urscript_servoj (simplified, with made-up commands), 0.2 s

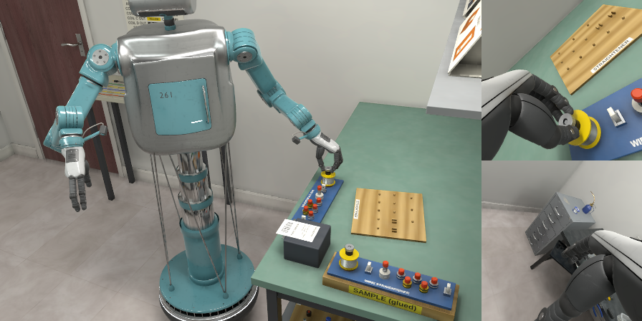R joints 31 35 -15 116 31 -95 26, 492 -283 1081, 0 0 -100, 100 0 0, 96, tips 15 -12 123, 21 106 124, 4 106 125. L joints -32 20 26 125 -2 -80 62, 223 502 903, 0 0 -100, -35 -94 0, 16, tips 16 -31 125, 24 -61 126, 6 -62 125. Torso joints 429. Base. Camera 1627 84 1778, -87 6 -49, 11 99 -7
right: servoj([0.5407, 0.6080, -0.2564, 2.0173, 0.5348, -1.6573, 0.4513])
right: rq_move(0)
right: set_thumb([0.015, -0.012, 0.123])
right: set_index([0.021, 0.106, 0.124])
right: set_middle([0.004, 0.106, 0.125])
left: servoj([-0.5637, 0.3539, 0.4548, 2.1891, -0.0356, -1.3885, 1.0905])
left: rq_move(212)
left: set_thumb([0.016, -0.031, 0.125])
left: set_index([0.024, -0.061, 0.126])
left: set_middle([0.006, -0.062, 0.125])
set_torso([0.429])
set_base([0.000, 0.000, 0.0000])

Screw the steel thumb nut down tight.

right: servoj([0.5422, 0.6075, -0.2578, 2.0178, 0.5334, -1.6587, 0.4520])
left: servoj([-0.7919, 0.5200, 0.5167, 2.1699, 0.2476, -1.0339, 0.8577])
left: rq_move(251)
left: set_thumb([0.015, -0.046, 0.120])
left: set_index([0.023, -0.055, 0.124])
left: set_middle([0.006, -0.058, 0.123])
